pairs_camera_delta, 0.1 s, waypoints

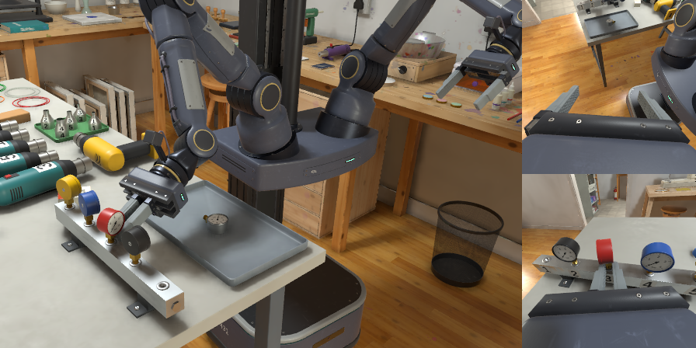R -238 95 865, -51 66 -56, -85 -27 46, 12. L 441 -169 1148, -70 71 -3, -37 -32 87, 110. Camera 545, 5 -90 -44

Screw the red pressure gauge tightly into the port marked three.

R: position x=+3 y=+2 z=-3 rotation rx=-0.8 ry=+11.8 rz=+5.5 grip=-3 | L: position x=+0 y=+0 z=+0 rotation rx=-0.1 ry=+0.0 rz=+0.0
